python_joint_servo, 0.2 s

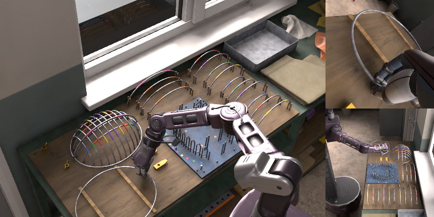R joints 75 45 -97 72 124 -57 -80, 516 -170 26, 0 0 -100, -1 100 0, 0, tips 13 39 103, 20 46 105, 6 45 104, -8 34 50, -18 33 45. Torso joints 701. Base. Camera -7 501 1269, 39 -56 -73, -81 -59 3
arm.servo_j([1.307, 0.778, -1.692, 1.256, 2.159, -0.997, -1.390])
arm.gripper.move(0.000)
arm.move_thumb(0.013, 0.039, 0.103)
arm.move_index(0.020, 0.046, 0.105)
arm.move_middle(0.006, 0.045, 0.104)
arm.move_ring(-0.008, 0.034, 0.050)
arm.move_little(-0.018, 0.033, 0.045)
torso.move(0.701)
base.move(0.000, 0.000, 0.000)

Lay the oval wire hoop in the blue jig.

arm.servo_j([1.319, 0.790, -1.681, 1.275, 2.167, -1.008, -1.377])
arm.move_thumb(0.014, 0.045, 0.101)
arm.move_index(0.019, 0.043, 0.103)
arm.move_middle(0.005, 0.042, 0.103)
arm.move_ring(-0.008, 0.034, 0.049)
arm.move_little(-0.018, 0.034, 0.043)
